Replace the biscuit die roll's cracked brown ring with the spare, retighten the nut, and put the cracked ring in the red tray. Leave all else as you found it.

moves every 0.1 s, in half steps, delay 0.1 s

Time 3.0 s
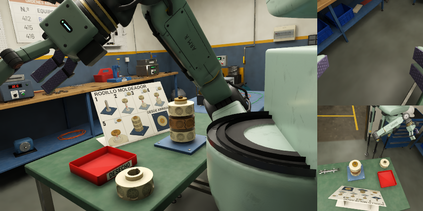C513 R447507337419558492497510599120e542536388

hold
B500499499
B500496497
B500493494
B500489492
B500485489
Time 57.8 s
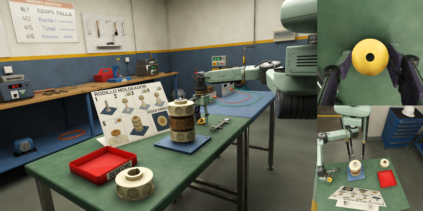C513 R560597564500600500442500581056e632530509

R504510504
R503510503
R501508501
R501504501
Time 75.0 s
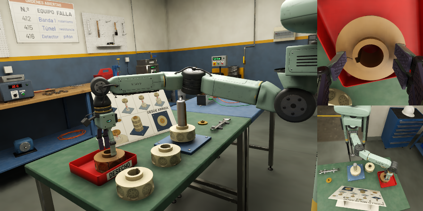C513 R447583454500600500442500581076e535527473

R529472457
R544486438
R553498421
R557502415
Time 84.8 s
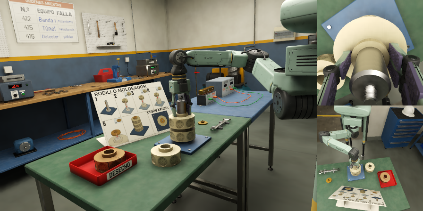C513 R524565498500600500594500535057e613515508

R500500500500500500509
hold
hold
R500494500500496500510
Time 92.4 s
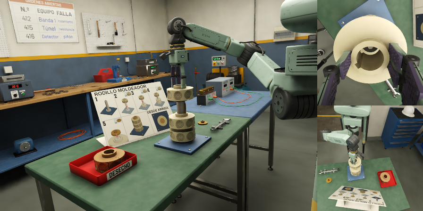C513 R524534498500600500465500594057e607508506

hold
R499496499
hold
hold
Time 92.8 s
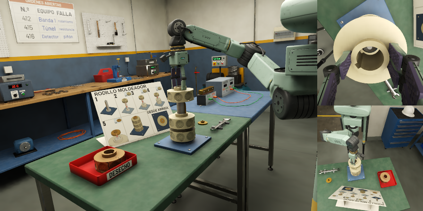C513 R524535499500600500464500593057e607509506

hold
R501500499
R501504499
R500506500
R500506500
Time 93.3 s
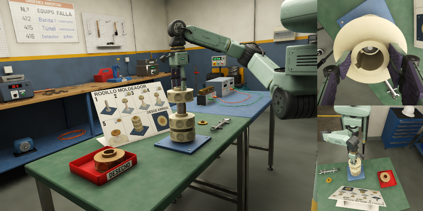C513 R524536498500600500464500593057e607509506

R500508500
R501508499
R500508500
R500508500
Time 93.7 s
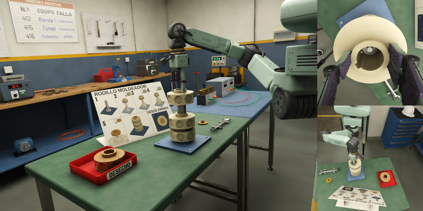C513 R524538498500600500464500593057e607510507

R500508500
R501508499
R501508499
R500508500
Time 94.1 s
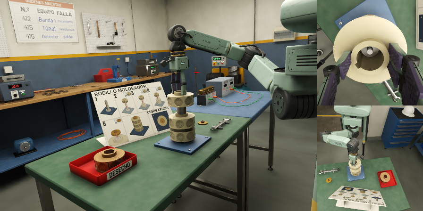C513 R524540498500600500464500593057e608511507

R500508500
R500508500
R501508499
R501508499
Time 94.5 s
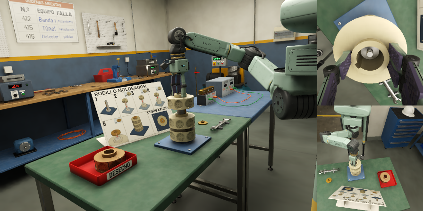C513 R524543498500600500464500593057e608513508

R500508500
R501506501
R500508500
R500508500
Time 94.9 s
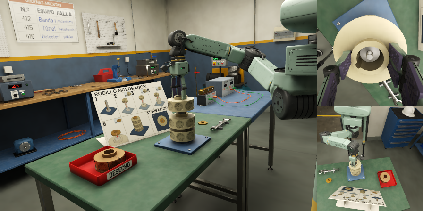C513 R524545498500600500464500593057e609514508

R500508500
R501508499
R501508499
R500508500
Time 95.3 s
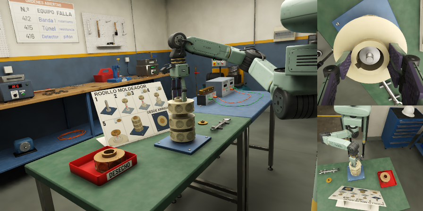C513 R524548498500600500464500593057e609515509

R500508500
R500508500
hold
hold
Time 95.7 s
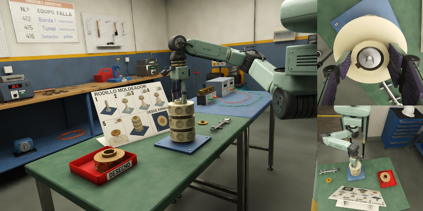C513 R524550498500600500464500593057e609516509

R500496500
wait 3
R500500500500500500510
R500500500500500500509
hold
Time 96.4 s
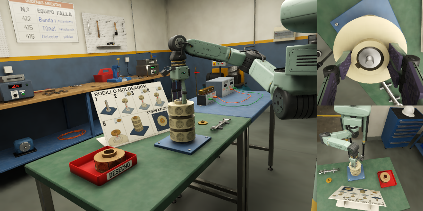C513 R524550498500600500464500593059e609516509

hold
R500494500500498500510
R500474500500492500500
R503456503500484500500e500468489
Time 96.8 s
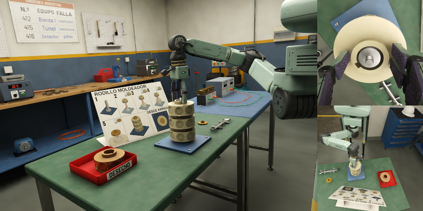C513 R524549498500600500463500593068e609516509

R508448512500480500500e508454482
R516454526500478500500e515466486
R526474549500476500500
R537496569500472500500e532510503
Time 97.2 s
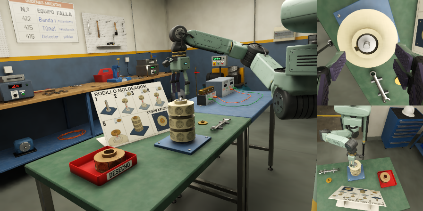C513 R526540502500600500450500587076e610509506

R546514583500468500500e547504498
R549528588500464500500e547512500
R550542587501464499500e547522503
R545554581501464499500e544518500
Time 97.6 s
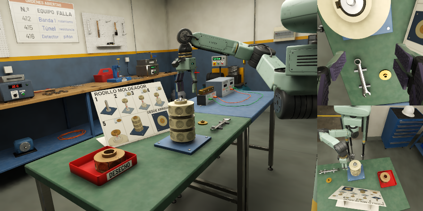C513 R535543519500600499431500573076e619511506

R542564575503464500500e540522502
R540570572501462501500e534538507
R538574568500462500500e527542508
R538576571500462500500e530524500
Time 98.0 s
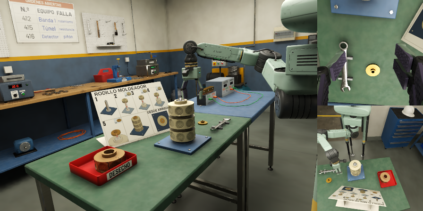C513 R544556534500600500415500552076e626517507

R540574570503464500500e523522501
R538572568503464500500e520534504
R537574567500464500500
R538574568500464500500
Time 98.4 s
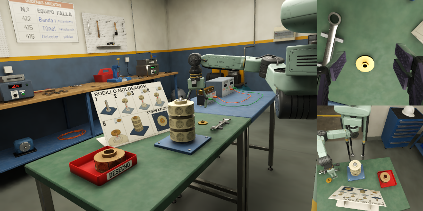C513 R552572548500600500404500528076e631524508

R537570567501464501500
R534568564503466500500
R529556552503472500500
R518536535500470500500
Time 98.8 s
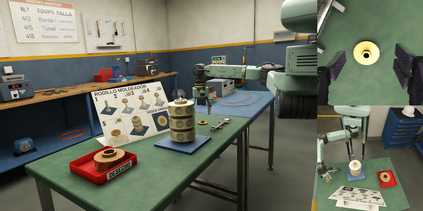C513 R560587562500600500400500504076e633533509

R511516517500440500500
R503506506501406501500
R497500500503390500500
R499500499501394499500
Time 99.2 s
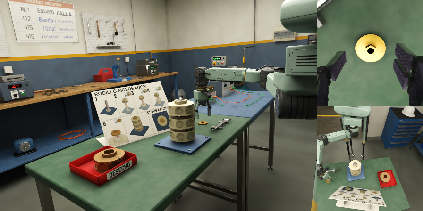C513 R561590565500600500410500457076e632536510

R499500499500434500500
R500500500500476500500
hold
hold
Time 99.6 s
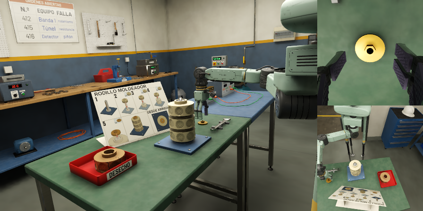C513 R561590565500600500434500425076e633536510

R500524500
R501546501500500500492
R501552501
R500536500
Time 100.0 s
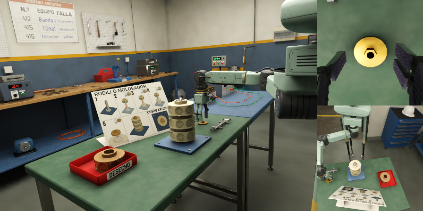C513 R561596565500600500433500425075e633538510

R499520499
R500506500
hold
R500500500500500500482
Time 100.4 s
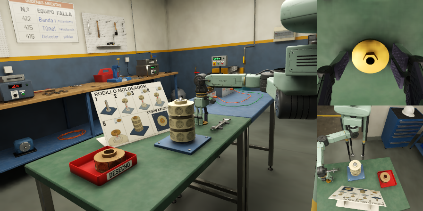C513 R561599565500600500433500425068e633541510

hold
hold
hold
hold
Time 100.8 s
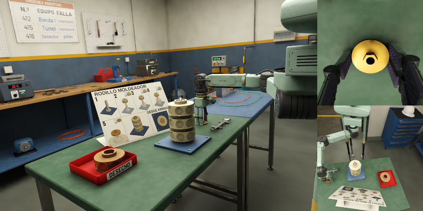C513 R561600565500600500433500425057e633541510

hold
hold
R500500500500500500490
hold
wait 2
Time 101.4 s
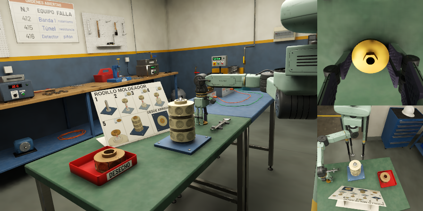C513 R561599565500600500433500425056e633541510

hold
R499472499500498500500
R499444496500496500500
R493412490500494500500
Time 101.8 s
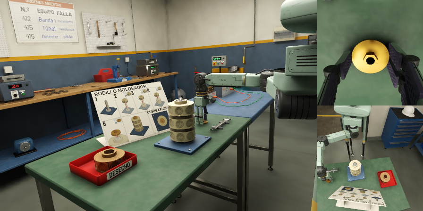C513 R561596565500600500434500425056e633540510

R491398481500492500500
R483394472500492500500
R479398462500492500500
R471404451499492501500
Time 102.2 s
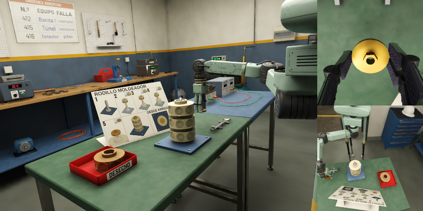C513 R559576561500600501438500422056e632530509

R468412442499492499500
R463420433499490499500
R460426428500490500500
R458432425499492501500
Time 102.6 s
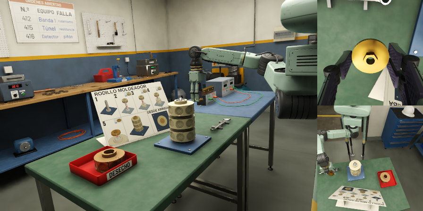C513 R552559548500600500443501418056e630521508

R455436419499492501500
R452444416499492499500
R451450415499492499500
R450460410500492500500
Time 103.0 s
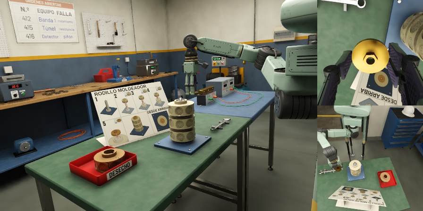C513 R543546532500600501448501415056e625513506

R447470404499492501500
R449484406499492501500
R447492407499492501500
R451498415500492500500
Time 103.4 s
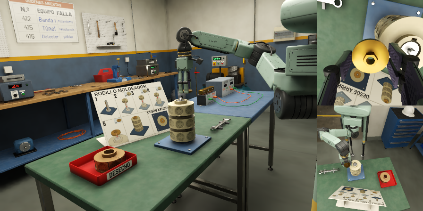C513 R532541512500600501453501412056e618509505

R458500425499492499500
R472506449
R485514475499498501500
R493522490
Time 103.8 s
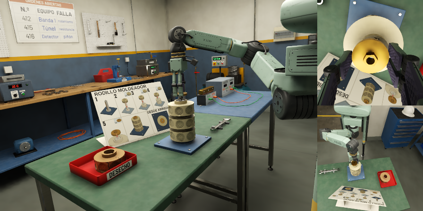C513 R524542499501600500457501410056e610507505

R497522497
R500514500
hold
hold
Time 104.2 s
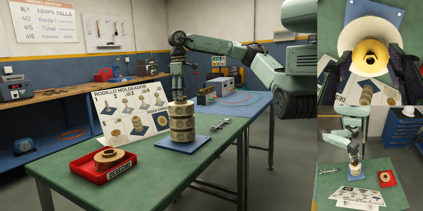C513 R524545498500600500457500410056e610509506

R499500501500546500500e507478490
R499500501500592500500
R499500501500616500500e507478490
R499500501500616500500e504492496
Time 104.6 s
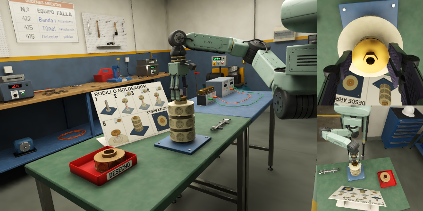C513 R524545498500600500425500433056e612505504

R499500501500618500500e500502500
R499500501500616500500e501498499
R499500501500616500500e500500500
R499500501500616500500e499502501
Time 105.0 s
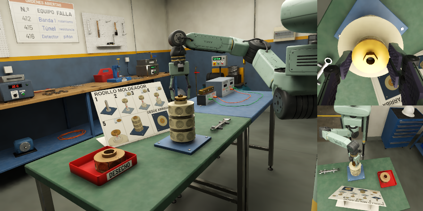C513 R524545498500600500400500509056e612504504

R500500503500620500500e500500500
R500500503501618499500e497506503
R500500503501618499500
R500500503500618500500e500500500
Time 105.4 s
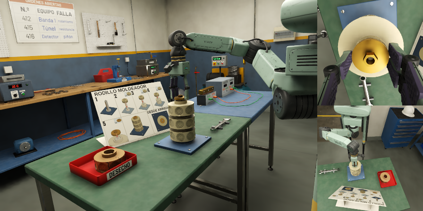C513 R524545498500600500439500579056e612504504

R500500503500620500500e500500500
R500500503500618500500e498506504
R500500503500618500500e499496499
R500500503500618500500e500498500
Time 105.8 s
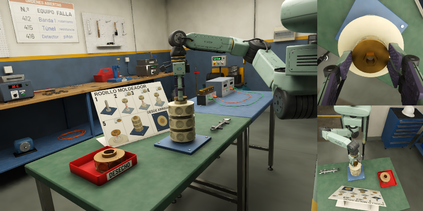C513 R524545498500600500518500598056e612504504

R501500501500616500500e499504501
R501500501500616500500e500500500
R501500501500616500500e497506503
R501500501500618500500e500496497
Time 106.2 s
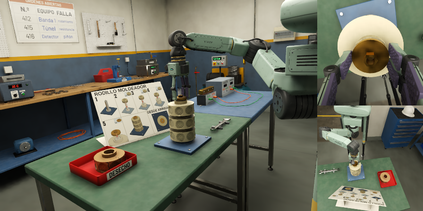C513 R524546498500600500585500553056e612504504

R501500501500616500500e500500500
R501500501500618500500e501498499
R501500501500618500500e500504503
R500500500500618500500
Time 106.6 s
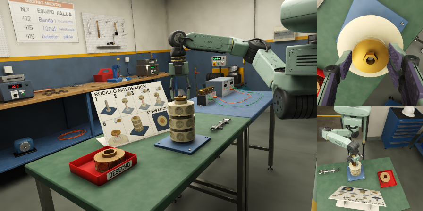C513 R524546498500600500597500474056e612504504

R500500500500618500500e503494497
R500500500500610500500e502494496
R500500500500570500500
R500500500500530500500
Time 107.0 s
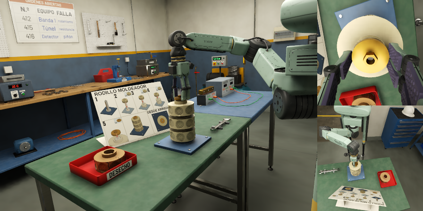C513 R524546498500600500551500414056e612503503

hold
hold
R500502500500452500510
R500502500500406500500
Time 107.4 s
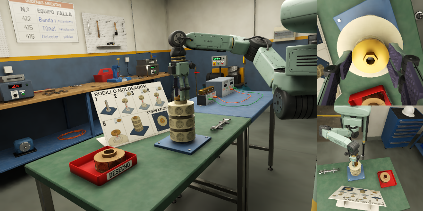C513 R524546498500600500547500412056e612502502

R500502500500384500500
R500500500500384500500
R500500500500382500500e484546521
R500500500500384500500e493522510
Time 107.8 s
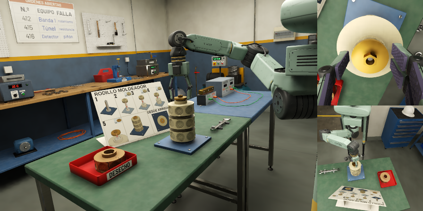C513 R524546498500600500596500473066e611509506

R500500500500380500500
R500500500500380500500e500494497
R499500499500382500500
R500500500500382500500e502490496
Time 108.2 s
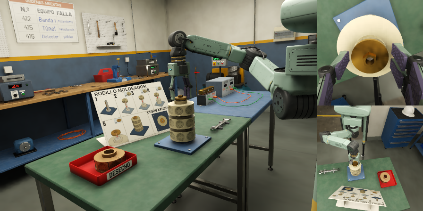C513 R524546499500600500584500554066e609513508

R500500500500384500500
R501500501500384500500e503492497
R500500500500382500500
R500500500500382500500e503492497
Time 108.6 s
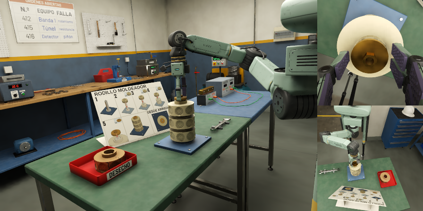C513 R524546499500600500518500598066e609513508

R499500499500380500500e499504501
R500500500500384500500e503492497
R500500500500380500500e499504501
R501500501500384500500e503494497
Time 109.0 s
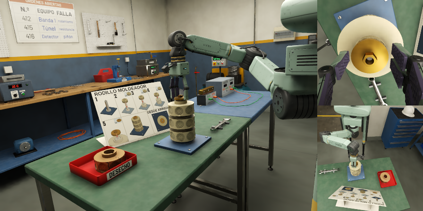C513 R524546498500600500439500579066e609513508

R500500500500382500500e499504501
R500500500500384500500e501494499
R499500499500382500500e499504501
R500500500500380500500e503494497
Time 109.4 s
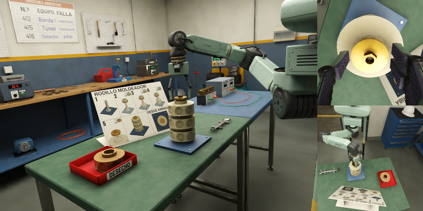C513 R524546498500600500400500508066e609513508

R500500500500382500500e499506501
R501500501500384500500e501496499
R500500500500382500500e497506503
R500500500500396500484
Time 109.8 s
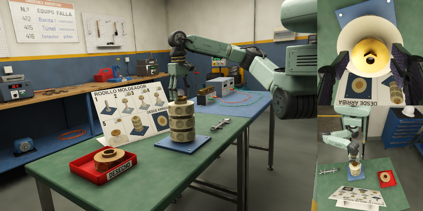C513 R524546499500600500427500432066e609513508

R499500499500476500500
R500502500500560500500
R501500501500608500500
R501500501500618500500e516454479
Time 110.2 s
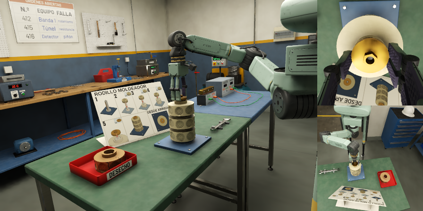C513 R524546498500600500429500430056e609513508

R500500500500620500500
R500500500500620500500e511468485
R500500500500618500490e505484493
R500500500500618500500e499502501
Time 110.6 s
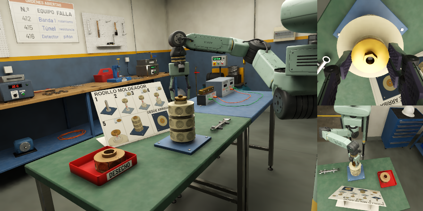C513 R524546498500600500400500506056e612505504

R500500500500618500500e500496497
R500500500500618500500e500500500
R500500500500618500500e499496499
R499500501500618500500e497504503
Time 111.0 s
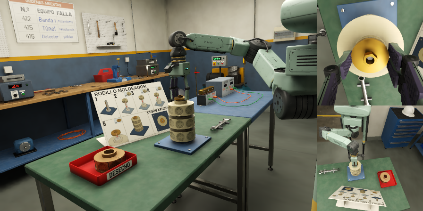C513 R524546498500600500438500579056e612504504

R499500501500616500500e496506504
R499500501500618500500e497500500
R499500501500618500500e499498499
R499500501500618500500e500494497
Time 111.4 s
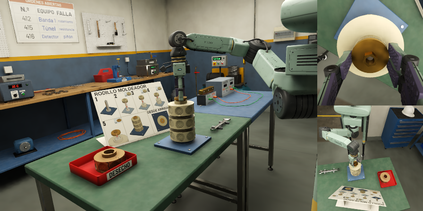C513 R524546498500600500516500599056e612504504

R499500501500618500500e497504503
R499500501500616500500e499502501
R499500501500620500500e499504501
R500500503500618500500e500496497
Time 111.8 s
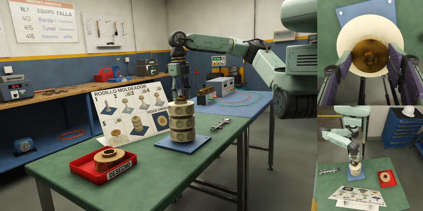C513 R524546498500600500584500555056e612504504

R500500503500618500500e500500500
R500500503500620500500e499504501
R500500503500618500500e500500500
R500500503500618500500e501498499
